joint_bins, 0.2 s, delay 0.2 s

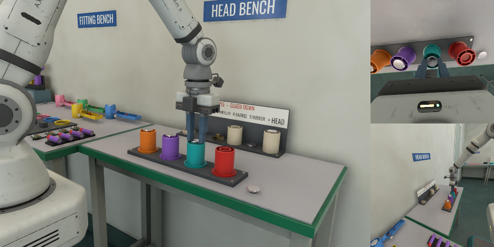R joints 18 20 119 0 41 -18, 479 -137 90, -1 0 -100, 0 -100 0, 28. Torso joints 418. Camera -137 -569 315, 77 59 -24, 61 -79 2

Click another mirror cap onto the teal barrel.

128 129 128 128 127 128 0 128
